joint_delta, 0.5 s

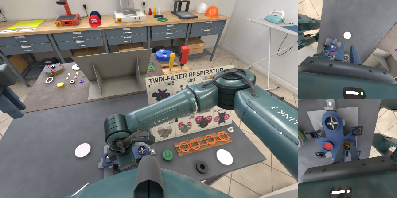R joints 82 -1 -107 104 -102 76 -6, 285 80 79, -1 1 -100, -92 -39 0, 18. L joints 126 80 -104 125 -73 104 -19, 325 334 319, 0 0 -100, 91 42 0, 18. Torso joints 499. Base. Head 0 45. Camera 111 0 570, 71 0 -70, 0 -100 0

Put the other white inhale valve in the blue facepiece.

R548610516587530508380508 L500499500500500500501500 B500500500
